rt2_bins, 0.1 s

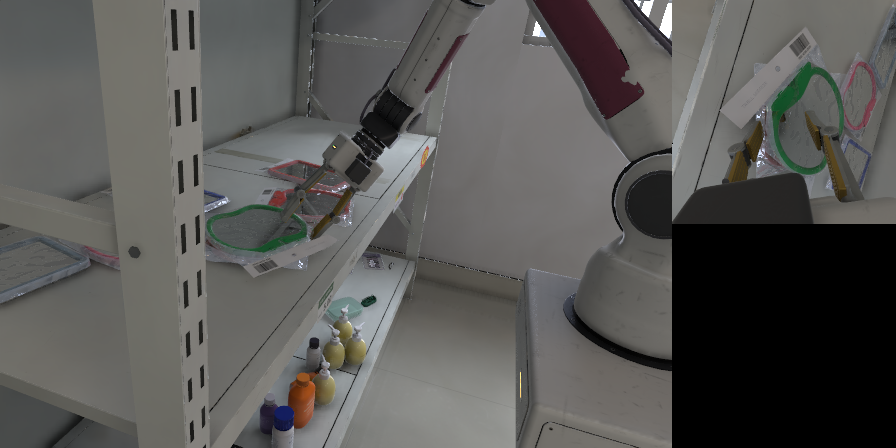R 546 -189 57, 49 35 -80, 65 46 60, 62. Camera 237 609 430, 27 -88 -40, -94 -32 9

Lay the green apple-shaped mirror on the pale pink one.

0 122 124 131 128 128 128 144
